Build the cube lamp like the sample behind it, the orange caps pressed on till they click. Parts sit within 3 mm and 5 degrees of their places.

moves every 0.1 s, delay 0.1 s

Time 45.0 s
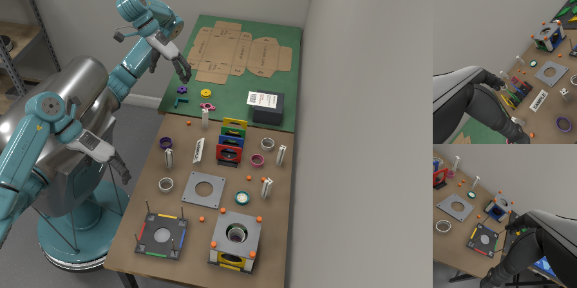C550 R434686384500600500592500462096t515488623i521606624m504606625e388664329 L468672466500600500408500538096t515512623i521394624m504394625e461667532

hold
R500499500 L500499500
R499496500e502498501 L499496500e499496500
R499491501e503495501 L498491500e497492501
R498487501e502492502 L498487501e497488501
R498485500e500489502 L499485501e497486501
R500482500500500499500e498486502 L499482500500500499500e496483501
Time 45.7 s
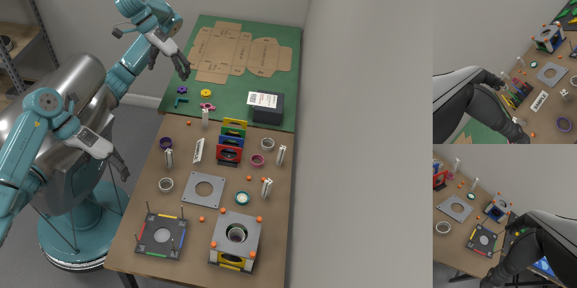C550 R434682384500600500593500462096t515488623i521606624m504606625e389662330 L467668466500600500408500538096t515512623i521394624m504394625e460664532

R500478500e498483503 L499478500e496481499
R499475501e498481504 L499474500e496479498
R499474500e498480505 L500473500e495478498
R500475500e497480504 L500476500e495479499
R500477500e496481504 L500477500e496480499
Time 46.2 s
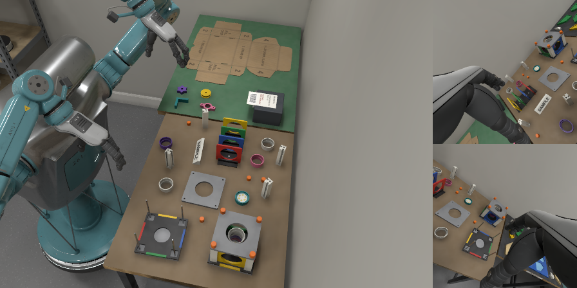C550 R433670384501600500593499462096t515488623i521606624m504606625e388653331 L467655467501600500408501538096t515512623i521394624m504394625e458653531

R500478500e496481503 L500478500e496481499
R500479500e496481503 L500479500e496481500
R500479500e496481503 L500479500e496481500
R500480500e496482503 L500480500e496481501
R500479500e496481503 L500479500e496481500
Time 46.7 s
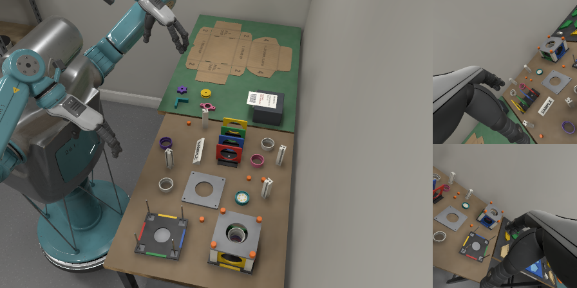C550 R433657384501600500593499462096t515488623i521606624m504606625e385642333 L466643467501600500408501538096t515512623i521394624m504394625e455642531

R500478500e496480503 L500478500e496480499
R500477500e496480504 L500477500e496480499
R500479500e496481503 L500479500e496481500
R500481500e496482503 L500481500e496482500
R500481500e497482503 L500481500e497482500
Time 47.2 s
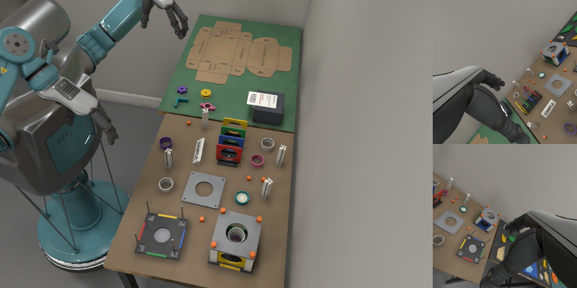C550 R433646384501600500593499462096t515488623i521606624m504606625e383632335 L466631467501600500408501538096t515512623i521394624m504394625e453631530

R501479500e497481503 L501479500e497481499
R500477500e497480504 L501477500e496479499
R500479500e497481503 L500478500e496480499
R500480500e497482503 L500481500e497482500
R501480499e498482503 L500480500e497481499
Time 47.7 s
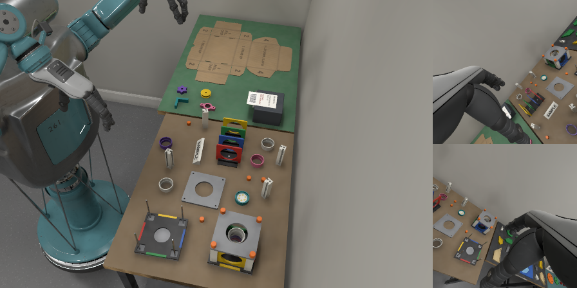C550 R433634384501600500593499462096t515488623i521606624m504606625e382622337 L467620467501600500408501538096t515512623i521394624m504394625e451620530

R501478500e498481503 L501478500e497480499
R500478500e497480503 L500478499e497479499
R500478500e497480503 L500478499e497479499
R501479500e498481503 L501479500e497480499
R501479500e499481503 L501479500e497480499
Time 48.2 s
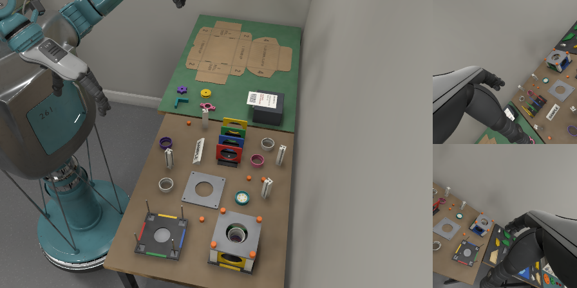C550 R433623384501600500593499462096t515488623i521606624m504606625e380612338 L467609466501600500408501538096t515512623i521394624m504394625e450610529

R501479500e499481503 L501479500e497480499
R500479499e498481503 L500479500e497480499
R500480499500500501500e499483503 L500480500e498481499
R500481500e500483503 L501481499e498481499
R501481500e500483502 L501480500500500501500e498481499
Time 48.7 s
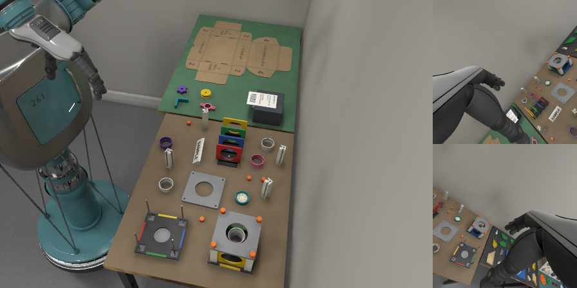C550 R434611384500600500593500462096t515488623i521606624m504606625e380602340 L467597467501600500408501538096t515512623i521394624m504394625e448599529

R501481500e500484502 L501481500e498481500
R501484499e500485501 L501484500e498483501
R500488500e501489500 L501488500e499486502
R501492500e503494501 L501492500e499491501
R501495500e503499501 L501495499
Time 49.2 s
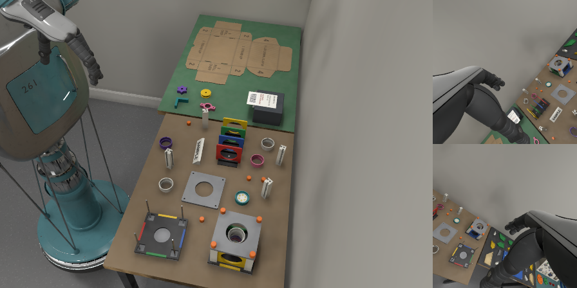C550 R434603384500600500593500462096t515488623i521606624m504606625e380594340 L468588466500600500408500538096t515512623i521394624m504394625e447590529

Re503502501
L500499500
hold
hold
hold
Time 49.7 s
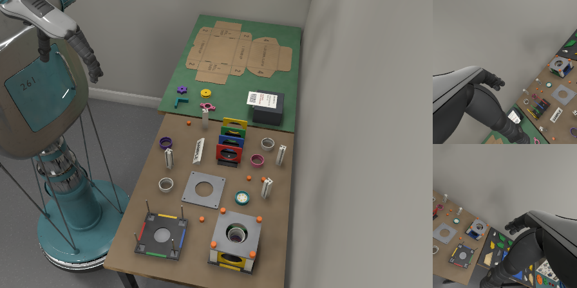C550 R434601384500600500593500462096t515488623i521606624m504606625e381594341 L468587466500600500408500538096t515512623i521394624m504394625e447588529

B502498500
B508493500
B517485500
B526477500
B534471500
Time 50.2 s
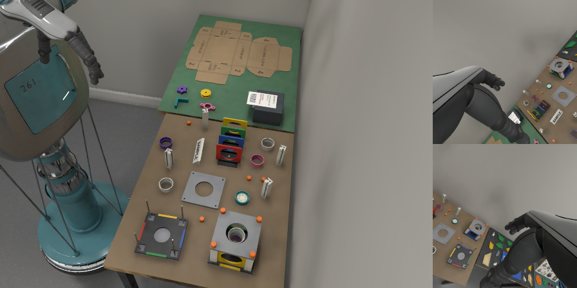C550 R436601380500600500593500462096t515488623i521606624m504606625e383594336 L469587463500600499408500538096t515512623i521394624m504394625e449588525

B541465499
B545462499
B546460500
B546460500
B544462500
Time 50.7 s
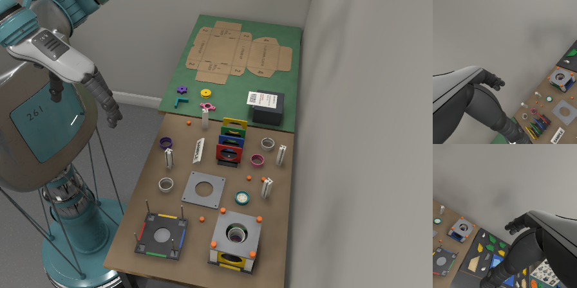C550 R450601352500600500592500462096t515488623i521606624m504606625e397594310 L484587435500600500408500538096t515512623i521394624m504394625e463588498

B540466500
B534470500
B527477500
B518484500
B509492500
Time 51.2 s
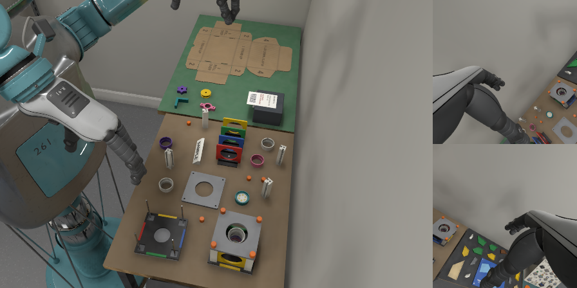C550 R463602327500600500592500462096t515488623i521606624m504606625e409594285 L496587409500600500408500538096t515512623i521394624m504394625e475588473

hold
hold
hold
hold
hold
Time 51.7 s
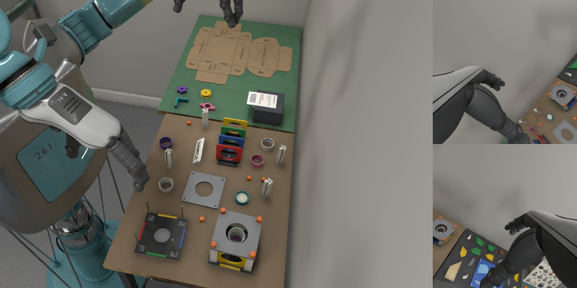C550 R464601325500600500592500462096t515488623i521606624m504606625e410594282 L497587408500600500408500538096t515512623i521394624m504394625e477588470

hold
hold
L502509500t500497501i500503501m500503500e499502506
L504520499t500492501i500508501m500509500e497505513
L508535499t500488501i500511501m500512500e499513518
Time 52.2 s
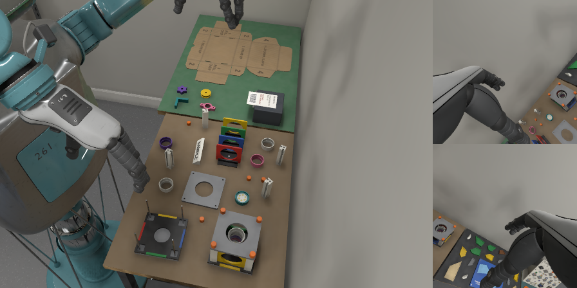C550 R464601325500600500592500462096t515488623i521606624m504606625e410594282 L498589407500600500408500538096t515512623i521395624m504394625e477589471

L511548499500499500500t500488500i500512500m500512500e503522519
L513557499t500498500i500501500m500501500e505528518
L514560498t500493500i500504500m500502500
L514561497500499500500t500499500i500499500m499500500
L513561498t500494500i500503500m500503500
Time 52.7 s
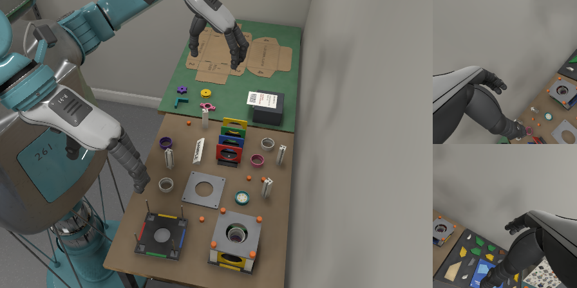C550 R464601325500600500592500462096t515488623i521606624m504606625e410594282 L503614406500600500407500537078t515499625i521407626m504406625e478601480

L513561498499499500500t500499500
L513560498499499500500t500498500i500501500m500501500e501525508
L513560498500498500500t500494500i500503500m500502500e501523507
L513561498t500499500i500499500m500501500e501524504
L514561498500499500500t500502500i500501500m500502500e502525501
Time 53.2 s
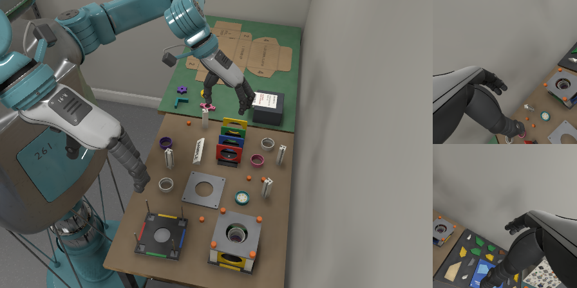C550 R464601325500600500592500462096t515488623i521606624m504606625e410593282 L510647405500600500406500535069t515494625i521410626m504408625e480615485

L514560498500499500500e502525500
L513561498e502525498
L513561498499499499500e502525496
L513561498499498499500t500501500e503526492
L513561498500498500500e503525491
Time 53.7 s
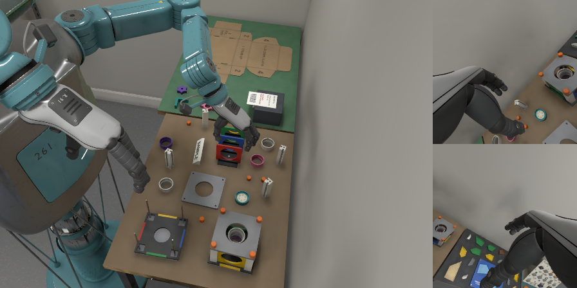C550 R464601325500600500592500462096t515488623i521606624m504606625e410594282 L518680403500600500406500533070t515495625i521410626m504410625e481629484

L513561498e503525489
L514560498e503526486
L514560498500499499500e502528484
L513560498e501528482
L512557498499499499500e500527481
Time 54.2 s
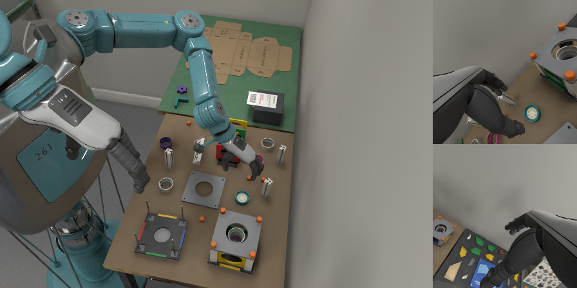C550 R464601325500600500592500462096t515488623i521606624m504606625e410594282 L525713402500600500405499531070t515496625i521411626m504410625e482643477

L511551498499499500500
L508538498
L505523499
L503510499
hold
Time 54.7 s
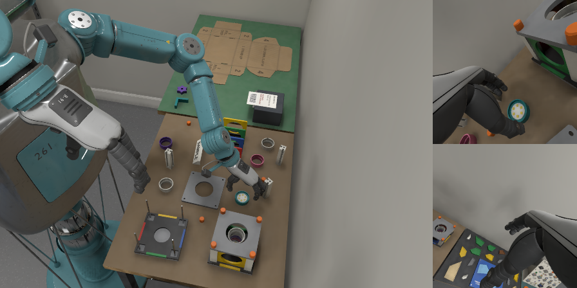C550 R464601325500600500592500462096t515488623i521606624m504606625e410594282 L529737401499600500405499530070t515496625i521411626m504410625e481654469

hold
hold
hold
L500506502500499499500t500498500i500502500m500503500
L499512503t500496500i500504500m500505500
L499513501t500496500i500504500m500505500
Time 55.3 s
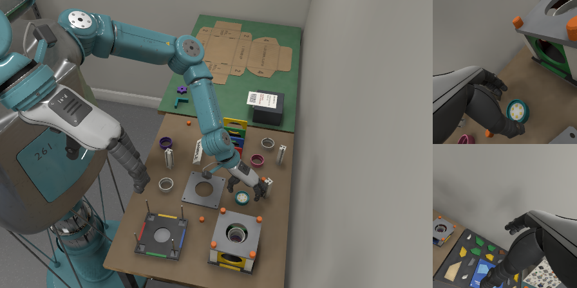C550 R464601325500600500592500462096t515488623i521606624m504606625e410594282 L530739401500600500405500530069t515495625i521411626m504411625e481655468

L500511500t500496500i500504500m500505500
L500508500t500496500i500504500m500505500
L500505501t500496500i500504500m500505500
L500502500t500496500i500504500m500505500
Lt500496500i500505500m500505500
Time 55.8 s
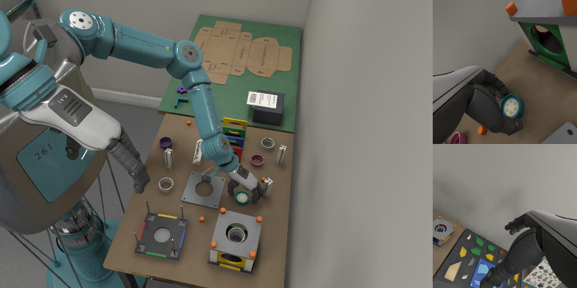C550 R464601325500600500592500462096t515488623i521606624m504606625e410594282 L529744402500600500404500529056t515489625i521418626m504419625e480658467

Lt500496500i500505500m500505500
Lt500496500i500505500m500505500
Lt500496500i500506500m500505500
Lt500496500i500506500m500505500
L500499500t499500500i500501500m500501500
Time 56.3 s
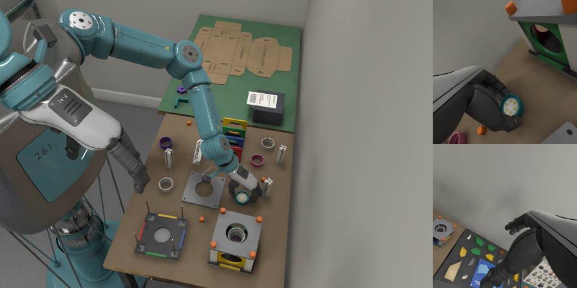C550 R464601325500600500592500462096t515488623i521606624m504606625e410594282 L529744402500600499404501529044t516484625i521425626m504426626e480659467

L499491500t500495499i500502499m500501499
L497481498t500490499i500504499m500502499
L489467493t501488498i500506499m500503499e505482509
L478457487
L467457480t501489499i500508499m500505499
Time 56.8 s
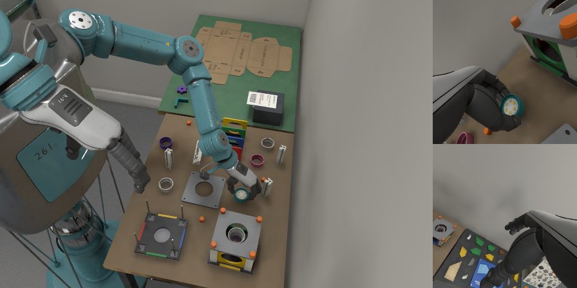C550 R464601325500600500592500462096t515488623i521606624m504606625e410594282 L527736400501600499404501529042t515483624i521426625m504427625e481655470

L458463474
L453470471501500501500e507496488
L451474469e508499480
L449479468e507503473
L448481467e506507466
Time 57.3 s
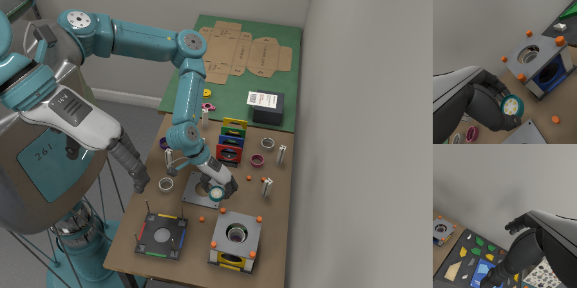C550 R464601325500600500592500462096t515488623i521606624m504606625e410594282 L505717388500600500404500529041t515483625i522427626m504428625e484651467

L448484467e504510460
L448487467e501512454
L450493469t501490498i499506499m501503499e497513453
L455500472t501491499i499505499e494515456
L469506481t501490498i499506499e493513470
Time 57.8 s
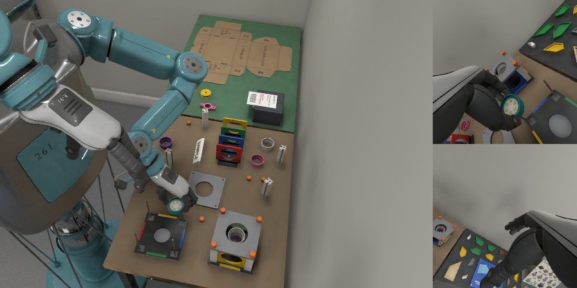C550 R464601325500600500592500462096t515488623i521606624m504606625e410594282 L476709372500600500404500529041t515484625i521427626m504428625e484656445

L484511490t501489498i500507499m500504499
L495509497t501488498
hold
L500500500
hold
